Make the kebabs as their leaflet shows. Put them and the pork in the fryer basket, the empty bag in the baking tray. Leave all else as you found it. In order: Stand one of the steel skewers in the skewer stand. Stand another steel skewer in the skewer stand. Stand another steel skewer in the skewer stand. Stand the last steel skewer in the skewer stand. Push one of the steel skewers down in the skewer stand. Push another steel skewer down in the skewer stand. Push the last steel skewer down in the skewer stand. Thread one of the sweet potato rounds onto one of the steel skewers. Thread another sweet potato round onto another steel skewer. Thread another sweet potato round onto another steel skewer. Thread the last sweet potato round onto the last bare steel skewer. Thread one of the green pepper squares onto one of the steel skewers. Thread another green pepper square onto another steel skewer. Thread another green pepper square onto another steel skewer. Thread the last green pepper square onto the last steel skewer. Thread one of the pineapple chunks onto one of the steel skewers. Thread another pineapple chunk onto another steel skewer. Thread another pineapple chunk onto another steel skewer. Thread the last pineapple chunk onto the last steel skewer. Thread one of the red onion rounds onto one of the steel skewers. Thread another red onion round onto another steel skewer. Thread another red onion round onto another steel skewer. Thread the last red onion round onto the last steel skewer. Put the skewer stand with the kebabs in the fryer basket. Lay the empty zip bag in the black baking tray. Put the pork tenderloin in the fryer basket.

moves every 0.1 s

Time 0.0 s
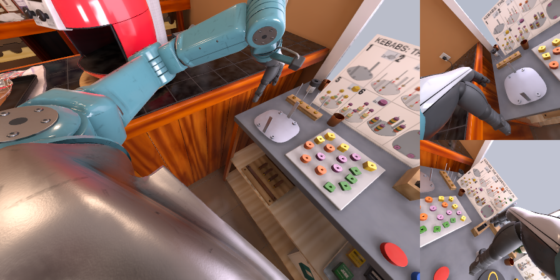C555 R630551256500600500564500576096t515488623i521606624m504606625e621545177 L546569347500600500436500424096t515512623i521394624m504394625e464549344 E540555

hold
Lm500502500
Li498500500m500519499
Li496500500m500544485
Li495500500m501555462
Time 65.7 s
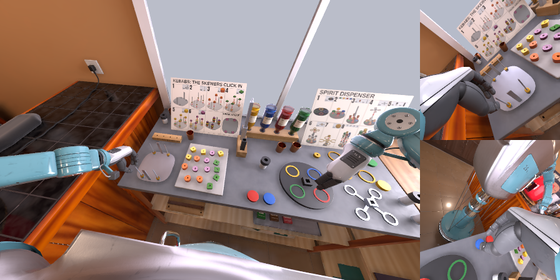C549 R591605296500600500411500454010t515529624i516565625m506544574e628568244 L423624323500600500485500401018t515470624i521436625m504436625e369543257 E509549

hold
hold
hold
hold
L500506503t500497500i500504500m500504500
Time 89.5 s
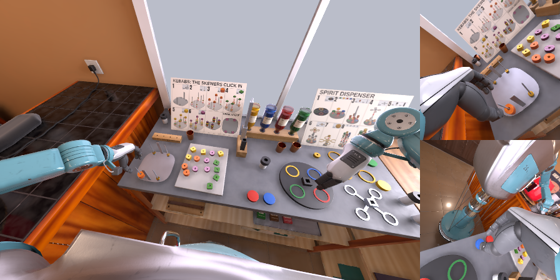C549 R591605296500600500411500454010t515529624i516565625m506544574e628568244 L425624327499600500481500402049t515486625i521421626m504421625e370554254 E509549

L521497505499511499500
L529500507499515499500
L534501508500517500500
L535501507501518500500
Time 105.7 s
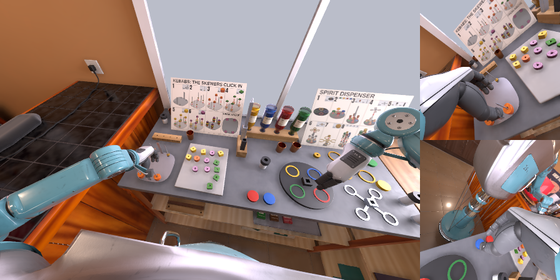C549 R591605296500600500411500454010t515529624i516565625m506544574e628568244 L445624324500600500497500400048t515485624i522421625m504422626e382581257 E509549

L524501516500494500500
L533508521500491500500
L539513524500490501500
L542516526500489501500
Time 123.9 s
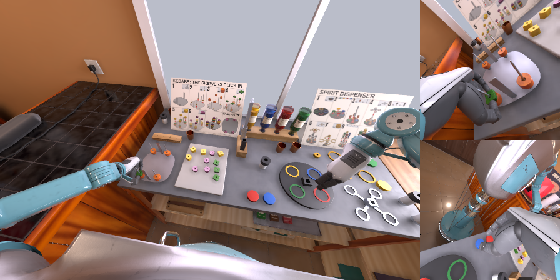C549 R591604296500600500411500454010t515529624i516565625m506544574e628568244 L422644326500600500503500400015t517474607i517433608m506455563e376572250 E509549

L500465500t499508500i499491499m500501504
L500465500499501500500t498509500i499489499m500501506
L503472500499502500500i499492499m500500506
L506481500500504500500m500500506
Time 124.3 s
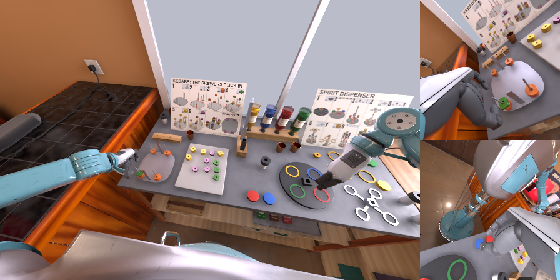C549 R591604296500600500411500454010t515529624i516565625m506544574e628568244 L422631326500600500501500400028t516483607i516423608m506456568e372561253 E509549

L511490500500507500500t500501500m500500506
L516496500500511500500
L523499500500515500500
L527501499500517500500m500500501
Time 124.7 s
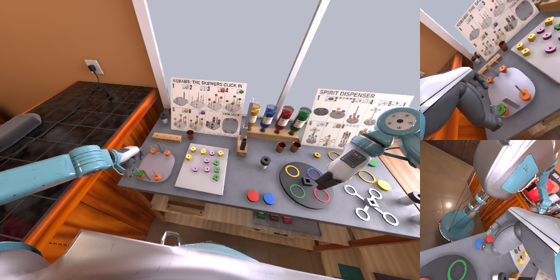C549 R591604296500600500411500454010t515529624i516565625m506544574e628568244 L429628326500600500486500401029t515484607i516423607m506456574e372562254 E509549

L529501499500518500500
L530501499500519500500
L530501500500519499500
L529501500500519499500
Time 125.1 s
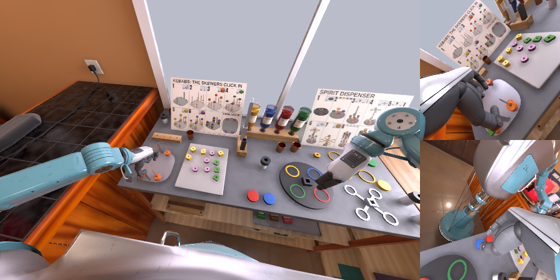C549 R591604296500600500411500454010t515529624i516565625m506544574e628568244 L442628326500600500460500408029t515484607i516423607m506456574e376569258 E509549

L529501500500519500500
L529502499500519500500
L529504499500519499500
L528506499500519499500
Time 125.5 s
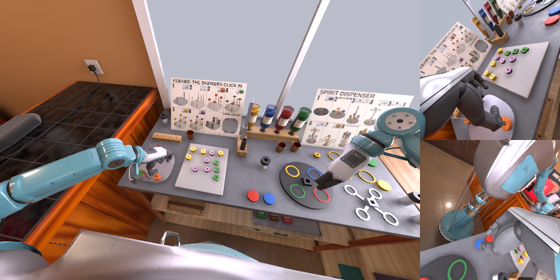C549 R591604296500600500411500454010t515529624i516565625m506544574e628568244 L454629326500600500436500423029t515484607i516423607m506456574e381575263 E509549

L528507499500519500500
L529507499500519500500
L529507499500519500500
L529507500500518500500
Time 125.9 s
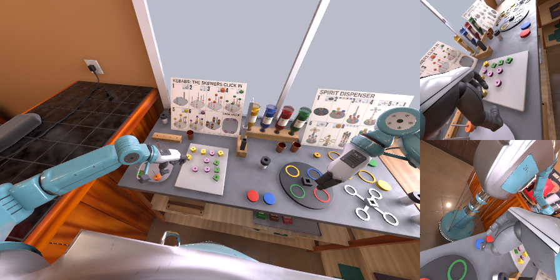C549 R591604296500600500411500454010t515529624i516565625m506544574e628568244 L466633325500600500417500444029t515484607i516423607m506456574e388581270 E509549

L529507500500518500500
L528508499500519500500
L528508499500519499500
L528507499500519499500
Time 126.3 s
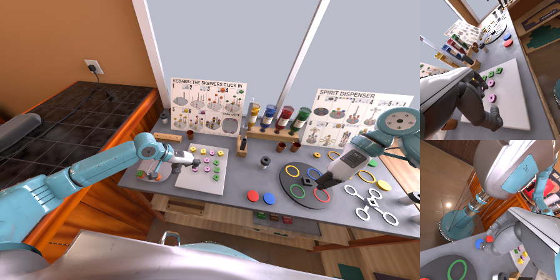C549 R591604296500600500411500454010t515529624i516565625m506544574e628568244 L478636325500600500405500469029t515484607i516423607m506456574e397585278 E509549

L529507499500519500500
L529507499500519500500
L529507499500518500500
L528507500500518500500
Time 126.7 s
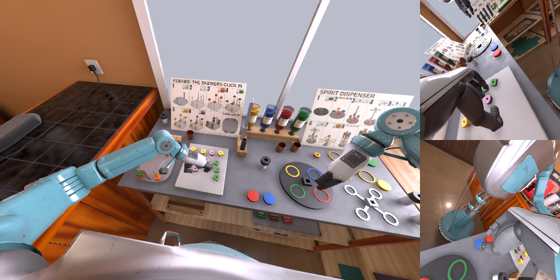C549 R591604296500600500411500454010t515529624i516565625m506544574e628568244 L491639325500600500400500497029t515484607i516423607m506456574e408588286 E509549

L528507500500519500500
L528507499500519500500
L529507499500519500500
L528507500500518500500
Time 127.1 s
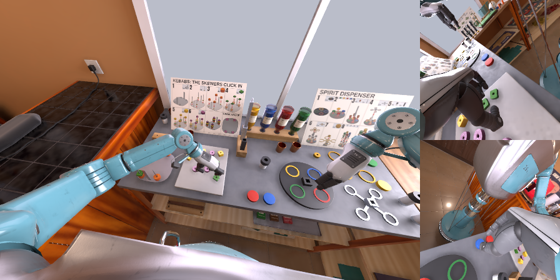C549 R591604296500600500411500454010t515529624i516565625m506544574e628568244 L503642324500600500403500525029t515484607i516423607m506456574e423589293 E509549

L523506499500515500500
L517504499500511500500
L509502500
hold
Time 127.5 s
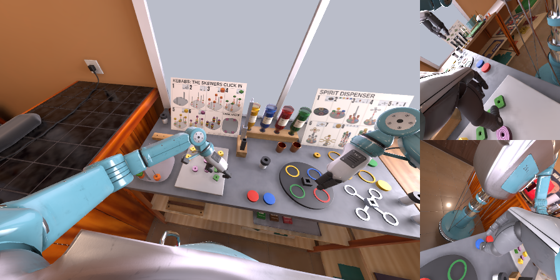C549 R591604296500600500411500454010t515529624i516565625m506544574e628568244 L510644324500600499409500541029t515484607i516423607m506456574e433588296 E509549

hold
hold
hold
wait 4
L499508500500501500500t501495499i500505500
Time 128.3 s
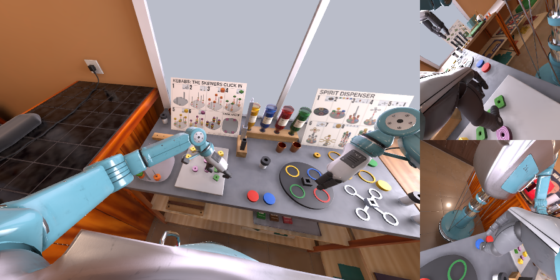C549 R591604296500600500411500454010t515529624i516565625m506544574e628568244 L510644324500600500408500540029t516484607i516423607m506456574e433588296 E509549

L498515500500502500500
L498519500i501505500
L498518500501501500500t501497500i501505500
L499515501501501500500i500505500
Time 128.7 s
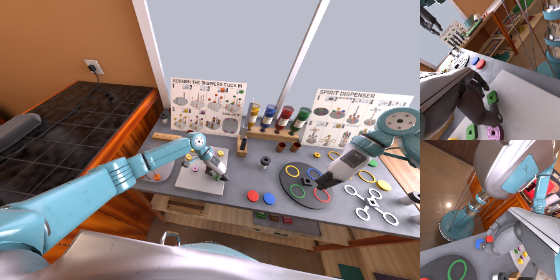C549 R591604296500600500411500454010t515529624i516565625m506544574e628568244 L509652324500600500409500542020t517479606i517430607m506456574e435590295 E509549

L500510501t500498500i500505500
Lt500498500i500505500
Lt500496500i500504500
Li500504501
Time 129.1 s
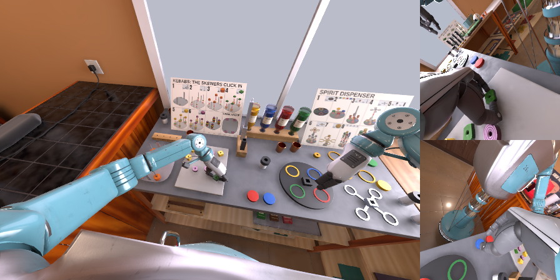C549 R591604296500600500411500454010t515529624i516565625m506544574e628568244 L510653325500600500410500543015t517475606i518435607m506456574e436591294 E509549

Lt501496500i501504501
Lt500500499i500501500
Lt500498499i500503499m500500498
Lt500495498i501505497m500500497
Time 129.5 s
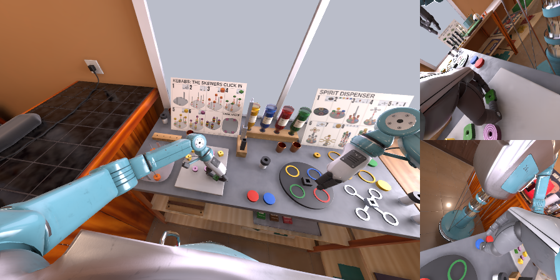C549 R591605296500600500411500454010t515529624i516565625m506544574e628568244 L510653325500600500410500543013t517474606i518436607m506456573e436591294 E509549

Lt500494498m500500497
Lt500493498i501507497m500500497
L499500499m500500497
L499491499m500500497
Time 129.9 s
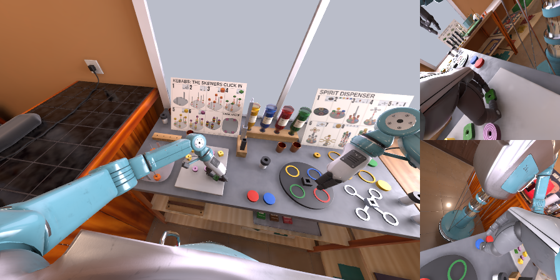C549 R591605296500600500411500454010t515529624i516565625m506544574e628568244 L509653324500600500410500543011t517472606i518435607m506456569e435591294 E509549

L499481500m500500497
L496476503500497500500
L491477505500495500500i501509497m500500497
L484483507500492500500
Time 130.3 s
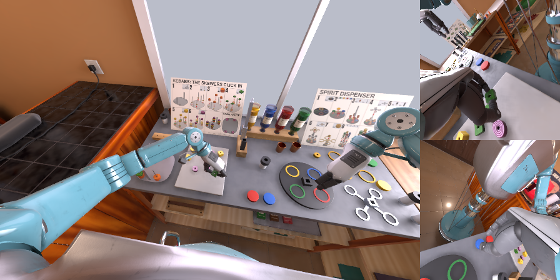C549 R591604296500600500411500454010t515529624i516565625m506544574e628568244 L507644326500600501407500538011t517472607i517435608m506456566e431589295 E509549

L478489509500488500500m500500497e475495497
L472492512499485499500e470495495
L469491514500483499500
L467491515500482500500m500499499
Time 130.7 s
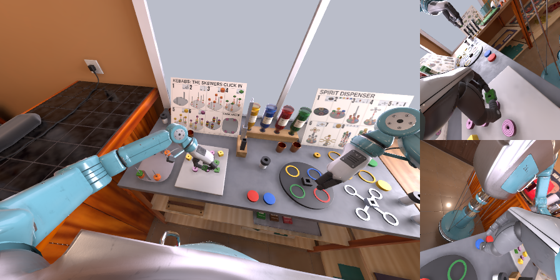C549 R591604296500600500411500454010t515529624i516565625m506544574e628568244 L495640331500600500401500516011t517472607i517436608m506456563e419587293 E509549

L466491515500482500500
L466491515500482500500
L466491514499482500500
L466490515500482500500
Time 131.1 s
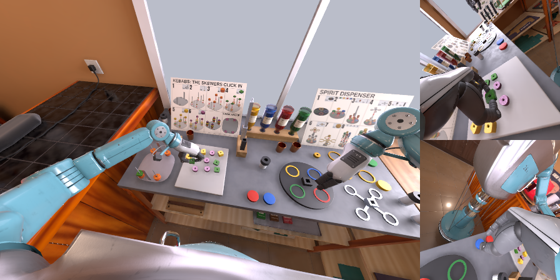C549 R591604296500600500411500454010t515529624i516565625m506544574e628568244 L480636337500600500401500489012t517472607i517436608m506455563e406584288 E509549

L466491515500482500500
L466491514500482500500
L467491515500482500500
L467491515500482500500
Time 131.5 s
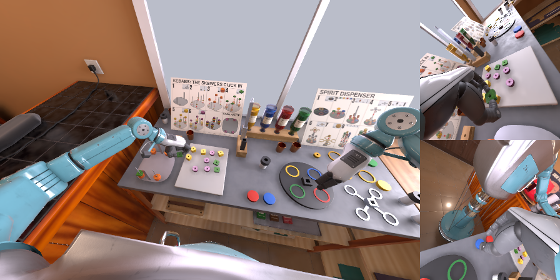C549 R591604296500600500411500454010t515529624i516565625m506544574e628568244 L466632344500600500407500463012t517472607i517436608m506455563e397580283 E509549

L466491515500482500500
L466492514500482501500
L467493514500482501500
L468497514500482500500
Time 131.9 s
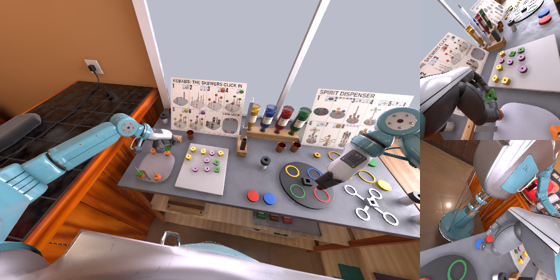C549 R591604296500600500411500454010t515529624i516565625m506544574e628568244 L451628350500600500420500440012t517472607i517436608m506455563e390576279 E509549

L467500515500482500500
L467501514500482500500
L467501514500482500500
L468501514500482500500
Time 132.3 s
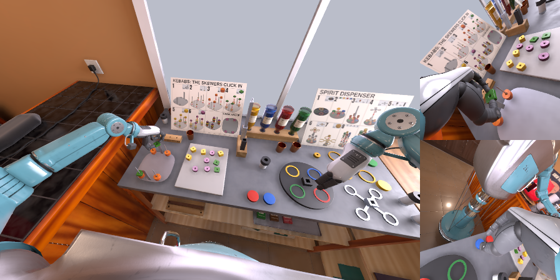C549 R591604296500600500411500454010t515529624i516565625m506544574e628568244 L437629356500600500439500421012t517472607i517436608m506455563e386574276 E509549

L470501514500482501500
L475501511500485501500
L481501508501489500500
L489500504
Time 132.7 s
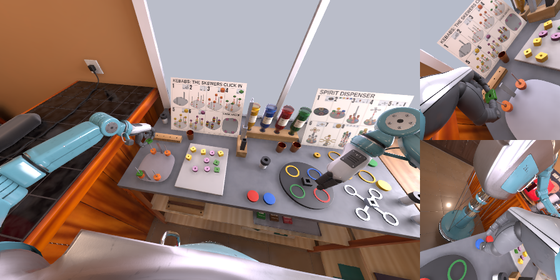C549 R591604296500600500411500454010t515529624i516565625m506544574e628568244 L428629360500600500456500410012t517472607i517436608m506455563e385573275 E509549

hold
L500500500500500501500
hold
hold
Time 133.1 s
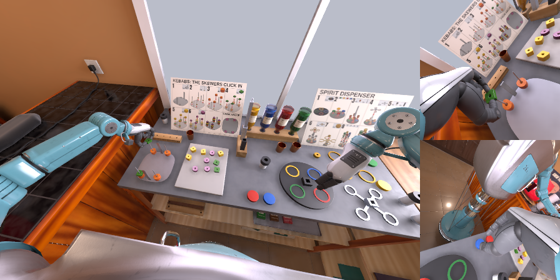C549 R591604296500600500411500454010t515529624i516565625m506544574e628568244 L427629360500600500456500410012t517472607i517436608m506455563e385573274 E509549

hold
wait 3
L500506501t499495498i502509495
L499511501
L499516500
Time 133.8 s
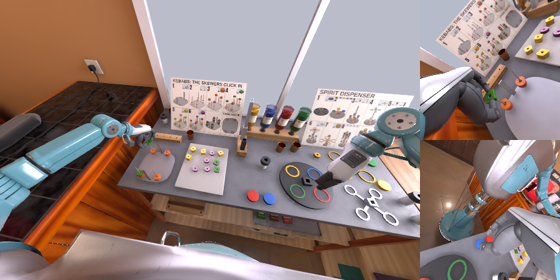C549 R591604296500600500411500454010t515529624i516565625m506544574e628568244 L427632360500600500456500410012t517472607i518436608m506455563e385574275 E509549

L499518500
L500523499
L500526500
L500525500
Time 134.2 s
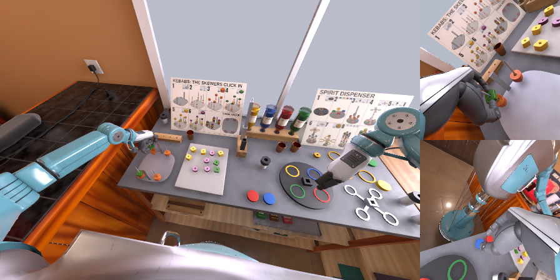C549 R591604296500600500411500454010t515529624i516565625m506544574e628568244 L427642360500600500456500410011t517472607i518436608m506455563e388578274 E509549

L500521500
L500512500
hold
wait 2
L500501500t500498499i501504498
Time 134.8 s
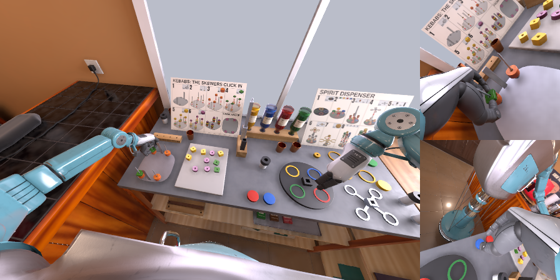C549 R591604296500600500411500454010t515529624i516565625m506544574e628568244 L427646360500600500456500410011t517472607i518436608m506455563e390580275 E509549

Lt500499500i500501500
L500501500t500501500i500499500
L500499500t500502500i500498500
L500487500t500503500i500498500
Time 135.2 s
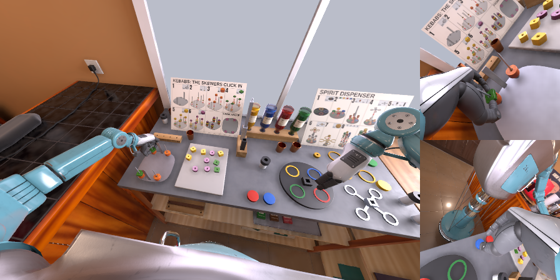C549 R591604296500600500411500454010t515529624i516565625m506544574e628568244 L427646360500600500456500410014t517473607i518434608m506455563e390580275 E509549

L500473500t499503500i499498500
L500464500t499508500i499491499m500501504e488482501
L501464500t498509500i498490499m500502507
L504472500m500502508
